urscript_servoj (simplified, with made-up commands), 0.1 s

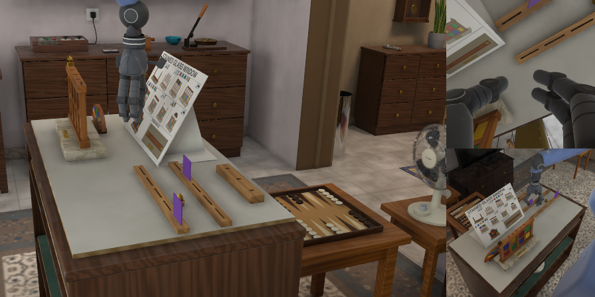R joints 125 48 -130 117 -69 15 -85, 676 -321 189, 0 1 -100, -52 -86 -1, 36, tips 0 -30 177, 15 28 178, -15 29 178. Torso joints 686. Base. Camera 349 -1749 610, 36 87 -34, 93 -37 4
servoj([2.1859, 0.8358, -2.2624, 2.0474, -1.1988, 0.2614, -1.4768])
rq_move(195)
set_thumb([0.000, -0.030, 0.177])
set_index([0.015, 0.028, 0.178])
set_middle([-0.015, 0.029, 0.178])
set_torso([0.686])
set_base([0.000, 0.000, 0.0000])

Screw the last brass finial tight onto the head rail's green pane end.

servoj([2.1827, 0.8860, -2.3078, 2.0033, -1.1991, 0.2317, -1.7414])
set_thumb([0.000, -0.031, 0.177])
